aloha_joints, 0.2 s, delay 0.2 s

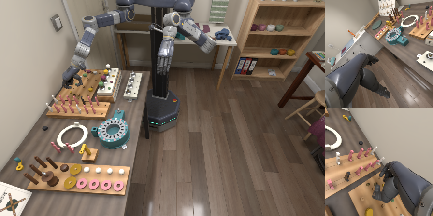R joints 23 89 -95 42 58 -73 73, 716 -301 953, 0 0 -100, 67 -74 -1, 15, tips 17 26 106, 17 68 108, 6 43 74, -10 40 66, -21 39 60. L joints 41 82 -56 94 56 -97 38, 559 204 1096, 0 0 -100, -100 0 0, 96, tips 15 12 123, 21 -106 124, 4 -106 125, -13 -107 122, -28 -104 102. Torso joints 566. Base. Camera 1361 421 1629, -67 -18 -72, -27 96 1
[0.712, 1.430, -0.972, 1.636, 0.975, -1.692, 0.668, 1.00, 0.015, 0.012, 0.123, 0.021, -0.106, 0.124, 0.004, -0.106, 0.125, -0.013, -0.107, 0.122, -0.028, -0.104, 0.102, 0.397, 1.556, -1.653, 0.729, 1.011, -1.275, 1.277, 0.16, 0.017, 0.026, 0.106, 0.017, 0.068, 0.108, 0.006, 0.043, 0.074, -0.010, 0.040, 0.066, -0.021, 0.039, 0.060, 0.566, 0.000, 0.000, 0.000]

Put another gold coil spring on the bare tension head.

[0.712, 1.431, -0.971, 1.637, 0.975, -1.693, 0.669, 1.00, 0.015, 0.012, 0.123, 0.021, -0.106, 0.124, 0.004, -0.106, 0.125, -0.013, -0.107, 0.122, -0.028, -0.104, 0.102, 0.304, 1.451, -1.697, 0.581, 0.956, -1.242, 1.419, 0.16, 0.017, 0.025, 0.106, 0.018, 0.068, 0.108, 0.006, 0.043, 0.074, -0.010, 0.040, 0.066, -0.021, 0.039, 0.060, 0.566, 0.000, 0.000, 0.000]
